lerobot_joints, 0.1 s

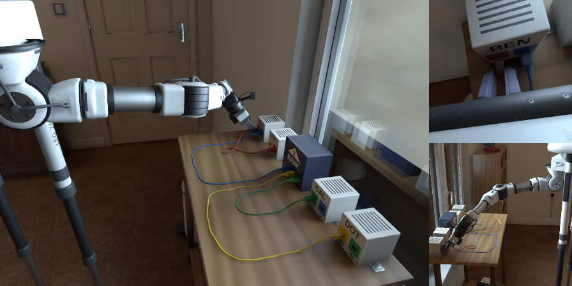R joints -30 83 -101 61 -129 67 -98, 686 607 37, 56 23 -79, 37 -93 0, 14. Torso joints 630. Base. Camera 714 -459 538, -16 87 -47, 98 18 0
{"j1.pos": -29.5, "j2.pos": 82.5, "j3.pos": -101.0, "j4.pos": 60.8, "j5.pos": -129.5, "j6.pos": 67.0, "j7.pos": -98.0, "grip.pos": 13, "t1.pos": 630.0, "forward.pos": 0.0, "left.pos": 0.0, "turn_left.pos": 0.0}

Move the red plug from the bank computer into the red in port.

{"j1.pos": -30.2, "j2.pos": 82.4, "j3.pos": -100.9, "j4.pos": 58.5, "j5.pos": -129.1, "j6.pos": 65.9, "j7.pos": -99.3, "grip.pos": 0, "t1.pos": 629.9, "forward.pos": 0.0, "left.pos": 0.0, "turn_left.pos": 0.0}
